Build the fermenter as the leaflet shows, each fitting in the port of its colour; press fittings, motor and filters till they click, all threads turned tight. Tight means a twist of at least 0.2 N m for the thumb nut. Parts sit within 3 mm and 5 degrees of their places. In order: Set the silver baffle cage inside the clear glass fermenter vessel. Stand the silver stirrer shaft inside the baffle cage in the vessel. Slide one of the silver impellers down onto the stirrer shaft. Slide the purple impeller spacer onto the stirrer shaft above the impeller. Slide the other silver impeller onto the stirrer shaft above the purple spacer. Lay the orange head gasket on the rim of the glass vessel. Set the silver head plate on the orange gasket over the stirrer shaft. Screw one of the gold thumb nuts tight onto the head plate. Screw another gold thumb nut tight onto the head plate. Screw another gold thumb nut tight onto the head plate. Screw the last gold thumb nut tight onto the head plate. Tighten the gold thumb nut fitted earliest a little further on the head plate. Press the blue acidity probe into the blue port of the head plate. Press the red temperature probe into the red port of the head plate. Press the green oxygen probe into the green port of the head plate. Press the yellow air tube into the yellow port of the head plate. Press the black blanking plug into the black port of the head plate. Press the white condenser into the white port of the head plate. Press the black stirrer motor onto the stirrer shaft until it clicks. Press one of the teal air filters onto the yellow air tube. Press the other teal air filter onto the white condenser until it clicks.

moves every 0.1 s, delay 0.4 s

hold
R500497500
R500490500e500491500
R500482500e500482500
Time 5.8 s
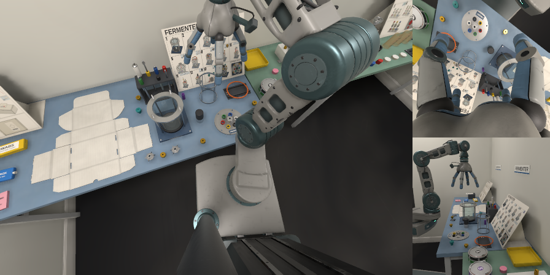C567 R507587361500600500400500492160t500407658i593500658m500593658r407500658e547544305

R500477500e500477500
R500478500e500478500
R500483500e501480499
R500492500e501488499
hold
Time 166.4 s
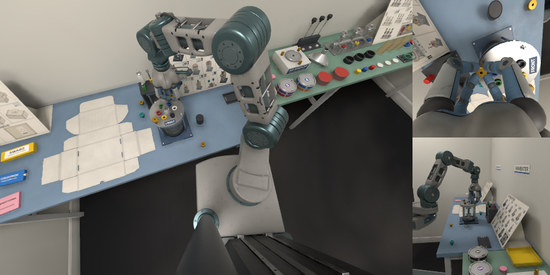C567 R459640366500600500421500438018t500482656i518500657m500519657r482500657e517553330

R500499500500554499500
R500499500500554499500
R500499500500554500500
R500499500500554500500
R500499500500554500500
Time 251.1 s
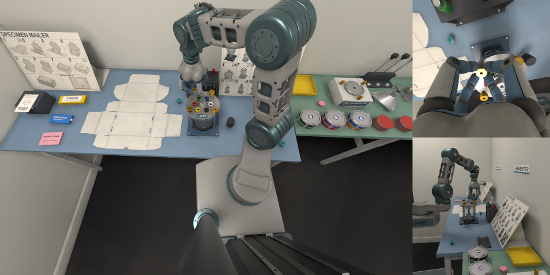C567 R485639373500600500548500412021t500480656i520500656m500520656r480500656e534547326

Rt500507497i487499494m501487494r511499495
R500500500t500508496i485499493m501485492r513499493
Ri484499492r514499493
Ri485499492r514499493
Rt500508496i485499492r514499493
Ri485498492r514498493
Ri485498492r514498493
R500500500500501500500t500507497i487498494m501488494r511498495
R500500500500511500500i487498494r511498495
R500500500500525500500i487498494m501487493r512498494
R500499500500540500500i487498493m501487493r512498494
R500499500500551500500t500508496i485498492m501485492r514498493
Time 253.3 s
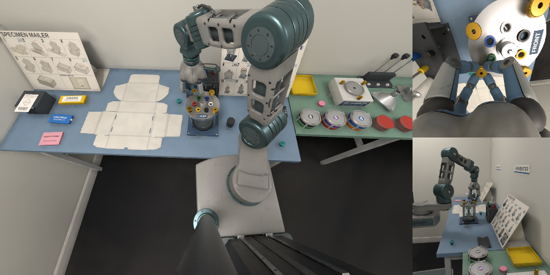C567 R485640373500600500412500452020t500481656i520500656m500519656r481500656e531546325

R500498500500558500500i481498490m501481490r518498490
R500498499500558500500i481498490m501481490r518498490
R500498500500557500500i481498490m501481490r518498490
R500498500500557500500i481498490m501481490r518498490e498499498
R500498500500557500500i481498490m501481490r518498491
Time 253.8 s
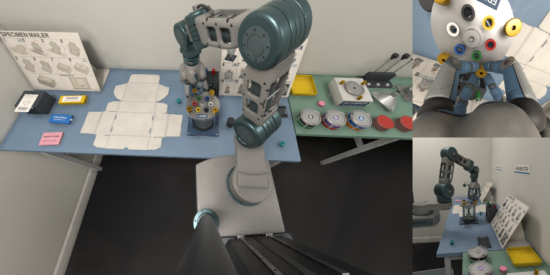C567 R485640373500600500414500552020t500481656i520500656m500519656r481500656e529545324

R500498500500557500500i481498490m501481490r518498490
R500498500500558500500i481498489r518498490
R500498500500558500500i481498490m501481490r518498490
R500498500500557500500i481498490m501481490r518498490
R500498500500557500500i481498490m501481490r518498490
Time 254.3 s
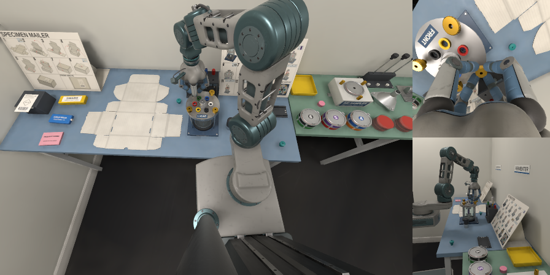C567 R485640373500600500502500600020t500481656i520500656m500519656r481500656e527545323

R500497500501557500500i481498490m501481490r518498490
R500497500501558499500i481498490m501481490r518498490
R500498500500558500500i481498490m501481490r518498490
R500498500500556500500i481498489m501481489r518498490e495500496
R500497500500538500500i481498490m501481489r518498490
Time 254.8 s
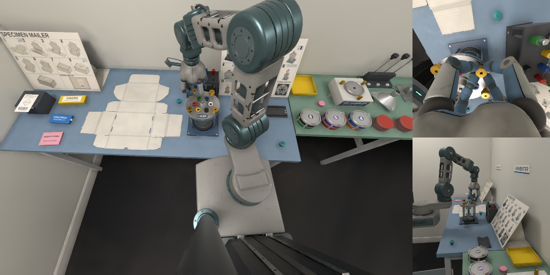C567 R485640373500600499588500548020t500481656i519500656m500519656r481500656e524544320

R500497500500516500500i481497490m501481489r518497490
Ri481497490m501481489r518497490
Ri481497490m501481489r518497490
R500500500500500500500i481497490m501481489r518497490
Ri481497490m501481489r518497490
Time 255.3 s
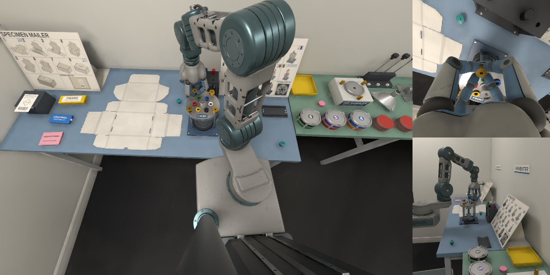C567 R485640373500600500590500457020t500481656i520500656m500519656r481500656e520544318

Ri481497490m501481490r518497490
R500499500i481497490m501481490r518497490
R500500500i481497490m501481490r518497490
Ri481497490m501481490r518497490
Ri481497490m501481489r518497490
Ri481497489m501481489r518497490
Ri481497489m501481489r518497490
R500499500500499500500t500506497i489498495m501489495r510498495
R500498500500495500500t500501500i499500500m500499500r501500500
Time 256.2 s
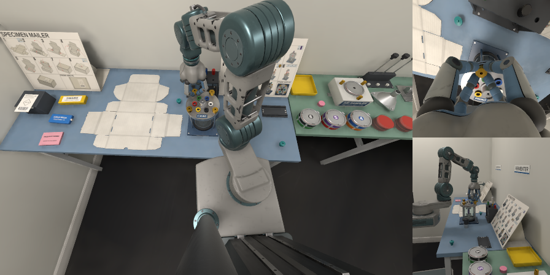C567 R485640373500600500589500454020t500481656i519500656m500519656r481500656e520544318

R500497500500487500500t500498500i502500500m500502500r498500500
R500498500500475500500t500496500i504500500m500504500r496500500
R501499500500462500500
R501500500500451500500
R500500500500444500500t500498500i502500500m500502500r498500500
R500500500500442500500t500498501i502500501m500502501r497500501
R500500500500442500500t500497501i502500501m500503501
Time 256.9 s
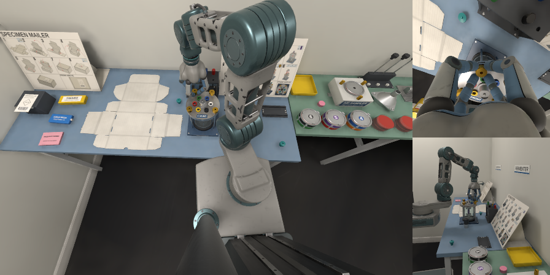C567 R485639373500600500596500472025t500478656i522500657m500522657r478500657e521544318

R500500500500441501500i502500501r498500501
R500500500499441500500r498500500
R500500500499442500500
R500500500500442500500i501500500r499500500
R501499500500442500500
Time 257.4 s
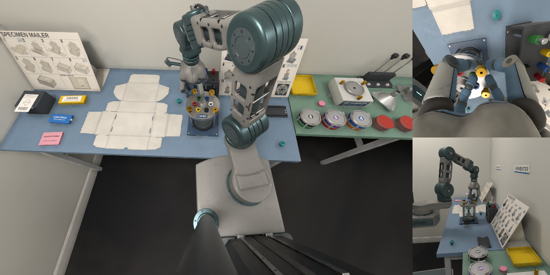C567 R485639373500600500576499565032t500474657i525500657m500525657r475500657e524544320

R501499500500442500500
R500500500499441500500
R500501500499441500500
R500500500500442500500
R500500499500442500500
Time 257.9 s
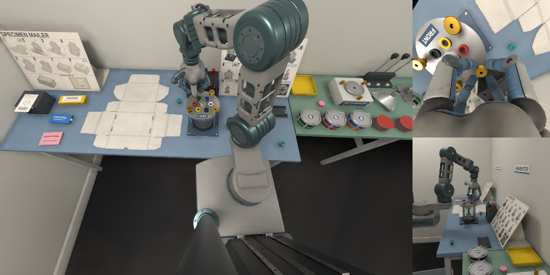C567 R485639373500600500480500598035t500473657i527500657m500527657r473500657e528545323

R500500500500441500500
R500500500500441500500
R500500500500442500500
R500500500500442500500
R500500500499442500500
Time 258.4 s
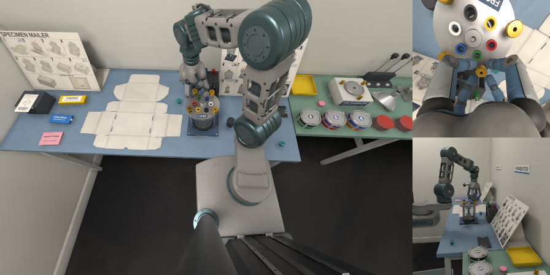C567 R485639373500600500404500530035t500473657i527500657m500527657r473500657e530545324

R500499500499442500500
R500499500500442501500
R500500500500441501500
R500500500500441500500
R500500500500452500500
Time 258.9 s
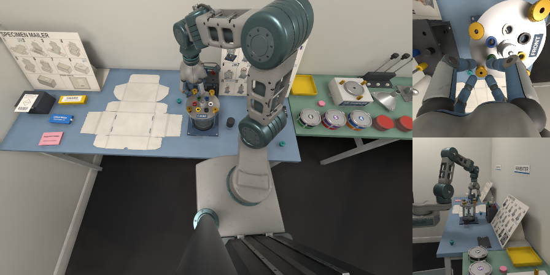C567 R485640373500600500428500431035t500473657i527500657m500527657r473500657e531546326

R500500500500475500500
hold
hold
Rt500504500i495500500m500495500r504500500
hold
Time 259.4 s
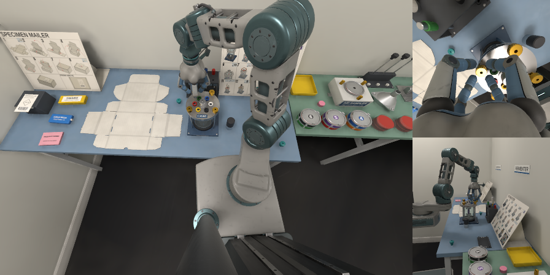C567 R485639373500600500521500402035t500473657i527500657m500527657r473500657e533547326

Rt500504500i495500500m500495500r504500500
Rt500504500i495500500m500495500r505500500
Rt500504500i495500500m500495500
Rt500505500i498500500m500499500r505500500
Rt500502499i496500498m500496498r503500499
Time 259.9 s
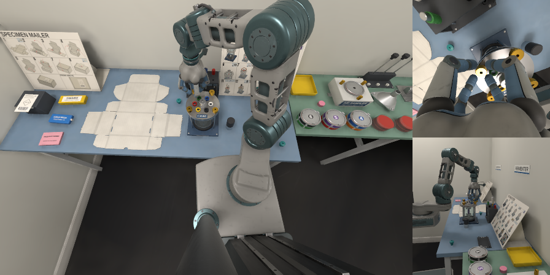C567 R485639373500600500527500404029t500476657i524500658m500524657r475500657e533547326

Rt500507496i487500493m500487493r511500494
Rt500512493i479500489m500479489r519500489
Rt500514492i477500487m500477487r522500487
R500499500500501500500i478500488r521500489
R500499500500512500500m500478488
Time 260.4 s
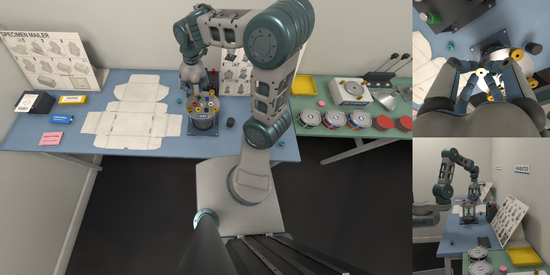C567 R485639373500600500527500404022t500479658i521500658m500521658r479500658e533547326

R500499500501526500500t500513494
R500499500501542500500t500511495i481500490m500480490r518500491
R500499500500553500500t500512495i479500489m500479489r519500490
R500499500500558500500t500513494i478500488m500478488r521500489
R500500500500560500500
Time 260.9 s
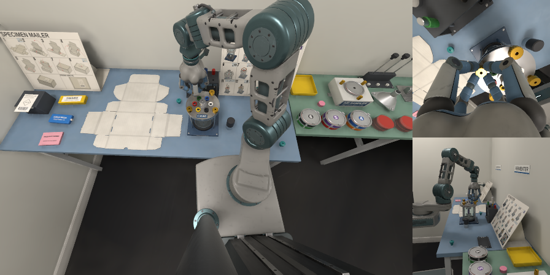C567 R485640373500600500515500401019t500481656i519500657m500519657r481500657e533547326

R500500500501560500500e501500499
R500500500500560500500
R501499500500560500500
R500500500500560500500
R501500500500559500500
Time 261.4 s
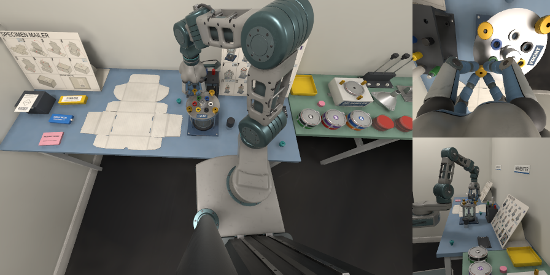C567 R485640373500600500426500433019t500481657i519500657m500519657r481500657e531546326

R501499499500559500500
R500499499500560500500
R501499499500560500500
R501499500500560500500
R500499500499560500500
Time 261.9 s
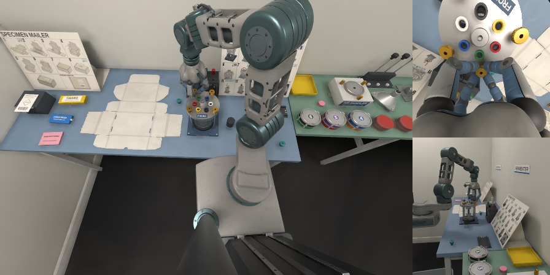C567 R485640373500600500406499534019t500481657i519500657m500519657r481500657e531545325

R500499499500560500500
R501499499500559500500
R501499499500559500500
R500499499500560500500
R500499499500560500500
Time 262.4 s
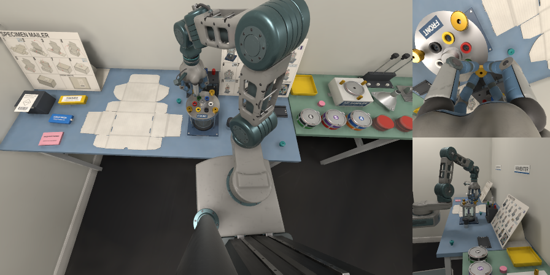C567 R485640373500600500487500599019t500481657i519500657m500519657r481500657e528545323

R500499499500560500500
R500499499500560500500e495499497
R500499499500559500500
R500499499500559500500
R500499499500557500500
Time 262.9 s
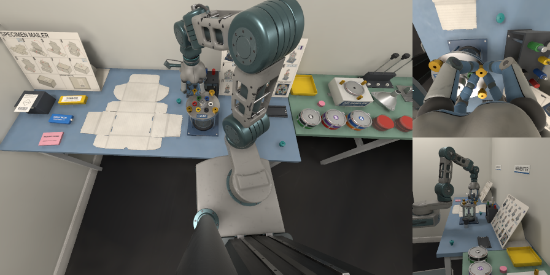C567 R485640373500600500582500558019t500481657i519500657m500519657r481500657e525544320

R500499499500538500500
R500499499500515500500
hold
hold
R500499499500496500500t500510495i482500491m500482491r517500491
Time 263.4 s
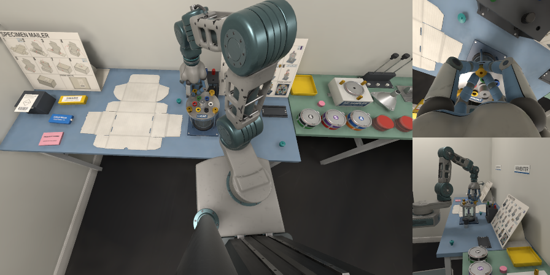C567 R485640373500600500591500459019t500481657i519500657m500519657r481500657e521544318

R500499499500491500500t500504498i493500497m500493497r507500497
R500499499500479500500t500499500i501500500m500501500r499500500
R500499500500466500500t500497500i503500500m500503500r497500500
R500499500499454500500t500496500i504500500m500504500r496500500
R500500500500446500500
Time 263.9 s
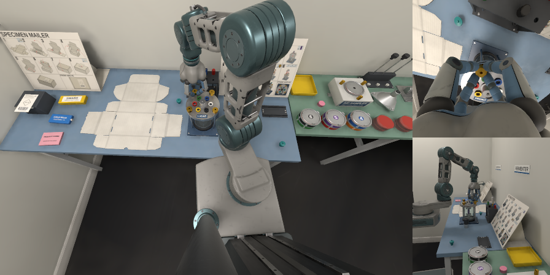C567 R485640373500600500590500456020t500480657i519500657m500519657r481500657e520544317

R500500500500442500500t500499500
R501500500500441500500t500499500i502500500m500502500r498500500
R501500500500441500500m500502500
R500500500500442500500
R500500500499442500500t500499500r499500500
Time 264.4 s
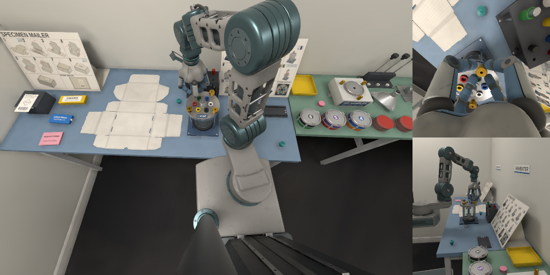C567 R485640373500600500596500528029t500476657i524500658m500523657r476500657e523544319

R500500500499441500500
R500500500500441500500
R500499500500442500500
R500500500500442500500
R500500500499442500500
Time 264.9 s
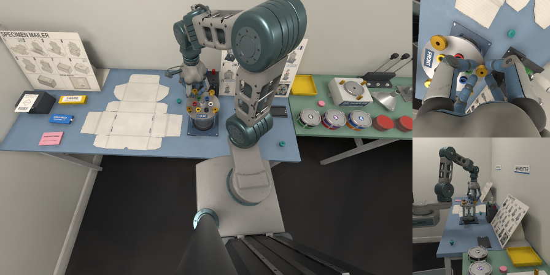C567 R485640373500600500521500598032t500475657i526500658m500525657r475500657e526544322

R500500500499441500500
R500500500500441500500
R501500500500442500500
R500500500500442500500
R500500500500441500500
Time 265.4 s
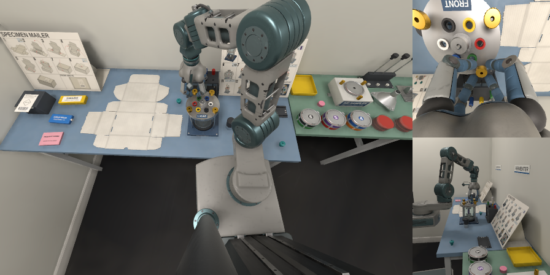C567 R485640373500600500425500566032t500474657i526500658m500526657r474500657e529545323

R500500500500441500500
R500500500500442500500
R500500500500442500500
R500500500500441500500
R500499500500441500500
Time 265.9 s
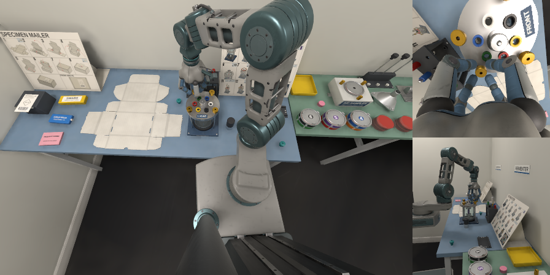C567 R485640373500600500406500465032t500474657i526500658m500526657r474500657e531546325

R500499500500442500500
R500500500500446500500
R500500500500465500500
R500500500500486500500
hold
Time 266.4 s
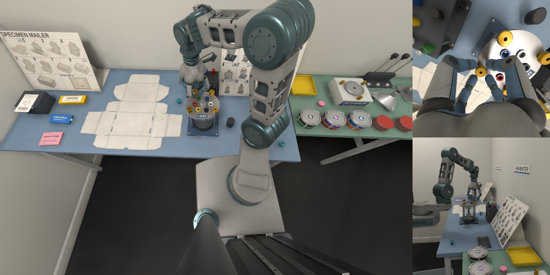C567 R485640373500600500486500401032t500474657i526500658m500526657r474500657e532546326

hold
Rt500504501i495500500m500495500r504500501
hold
Rt500504500i495500500m500495500r505500500
Rt500506500i494500500m500495500r506500500
Rt500501500i494500500m500495500r506500500
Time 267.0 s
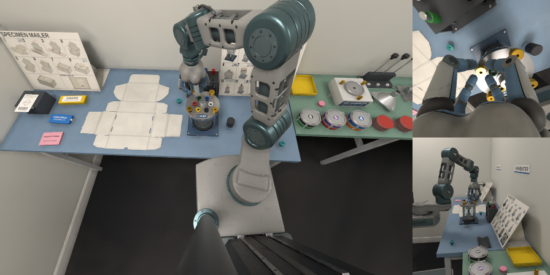C567 R485640373500600500527500404032t500474657i526500658m500526657r474500657e533547326

Rt500503498i496500498m500496498r505500498
Rt500508495i487500493m500488493r513500493
Rt500514493i479500488m500480489r521500488
R500500500500502500500t500515493i477500487m500478488r523500487
R500499500500514500500
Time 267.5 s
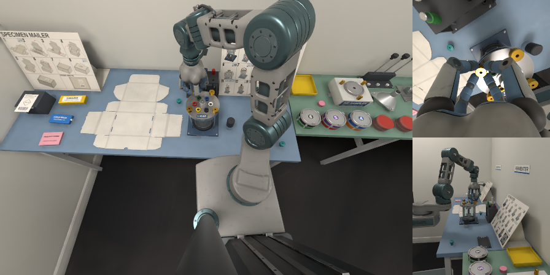C567 R485639373500600500527500404023t500478658i520500659m500520658r479500659e533547326

R500499500500528500500t500514493
R500500500500543500500
R500500500500554500500
R500499500500559500500e501500500
R501500500500560500500
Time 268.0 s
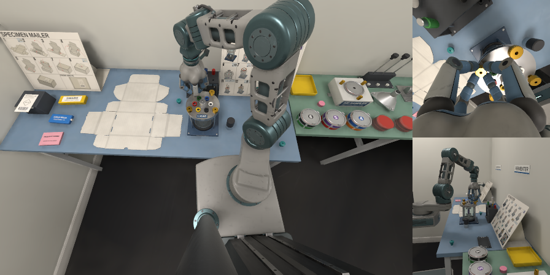C567 R485640373500600500514500401019t500480657i519500657m500519657r480500658e533547326

R501500500500560500500
R501500500500560500500
R501500500500560500500
R501499500500560500500
R501499500500560499500
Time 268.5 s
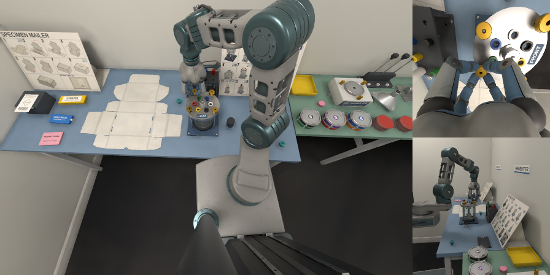C567 R485640373500600500424500434019t500480657i519500657m500519657r480500658e532546326

R501500500500560499500
R501499500500560500500
R501499500500560500500
R501499499500559500500
R501499499500559500500
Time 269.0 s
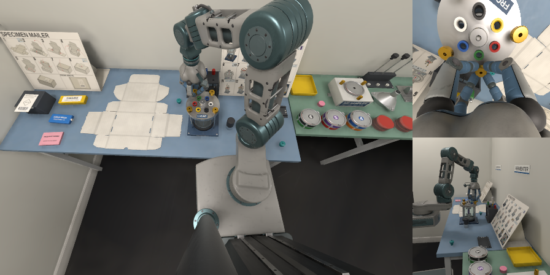C567 R485640373500600500407500537019t500480657i519500657m500519657r480500658e531545325

R501499499500560500500
R501499499500560500500
R501499499500560500500
R501499499500560500500
R501499499500560500500e496500497
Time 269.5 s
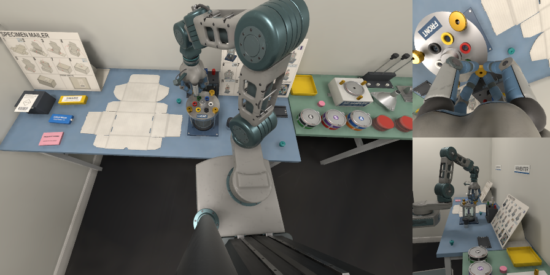C567 R485640373500600500489500599019t500480657i519500657m500519657r481500658e528545323

R500499499500559500500
R500499499500559500500
R500499499500560500500
R500499499500560500500
R500499499500556500500
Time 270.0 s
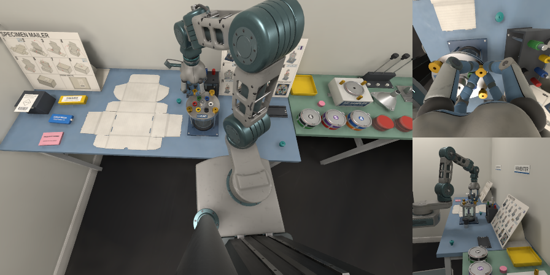C567 R486640373500600500583500555019t500480657i519500657m500519657r481500658e525544321

R500499499500535500500
R500499500500513500500
hold
hold
hold
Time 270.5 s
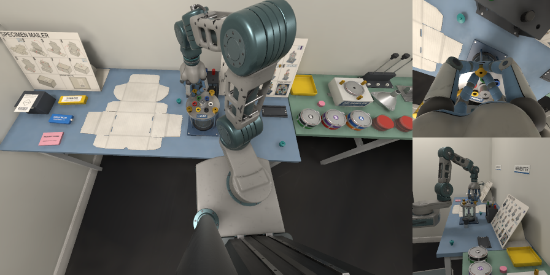C567 R486640373500600500590500457019t500480657i519500657m500519657r481500658e521544318

hold
R500498499
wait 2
R500498499500497500500t500507497i488500494m500489495r512500494
R500498499500492500500t500501500i499500500m500501500r499500500
R500498499500480500500t500498500i502500500m500502500r498500500
R500498499500467500500t500496500i504500500m500504500r496500500
R500499500500454500500t500496499m500503499r496500499
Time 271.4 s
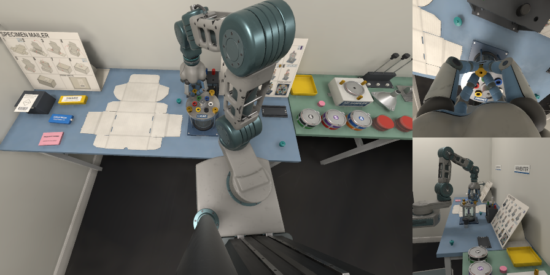C567 R485640373500600500588500453020t500480657i519500657m500519657r481500658e520544318

R500500500500446500500i502500499r497500500
R500500500500443500500t500499500i502500499m500502500r497500500
R500500500500442500500m500502500
R501500500500441500500t500500501i502500500m500502501
R500500501499441500500
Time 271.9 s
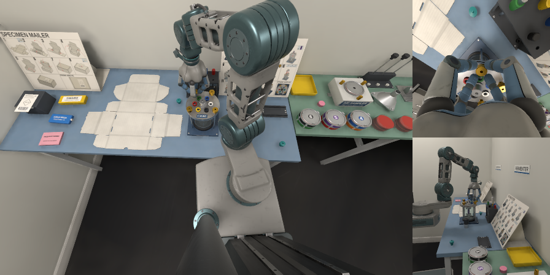C567 R485639373500600500600500508029t500475657i524500658m500523657r476500657e522544319

R500500500499441500500t500499500
R500500500500442500500
R500500500500442501500
R500500500499442500500
R500500500500441500500
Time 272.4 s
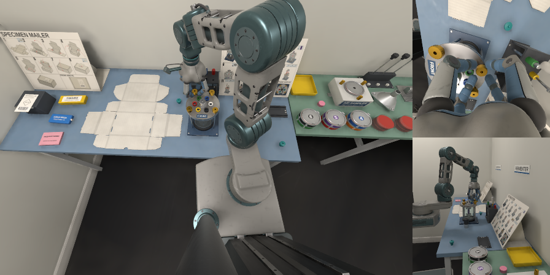C567 R485639373500600500542500591032t500475658i526500657m500525658r474500658e525544321

R500500500500441500500
R501500500500442500500
R500500500500442500500
R500500500500441500500
R500500500499441500500
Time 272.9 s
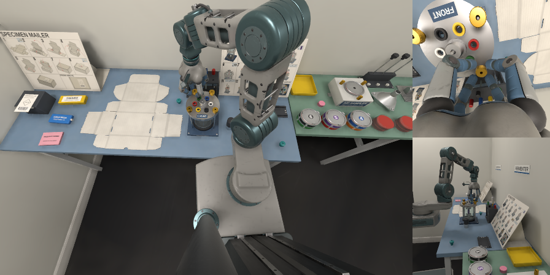C567 R485639373500600500440500580033t500474657i526500657m500526658r474500658e529545323

R500500500499442500500
R500500500500442500500
R500499500500441500500
R500499500500441500500
R500500500500442500500
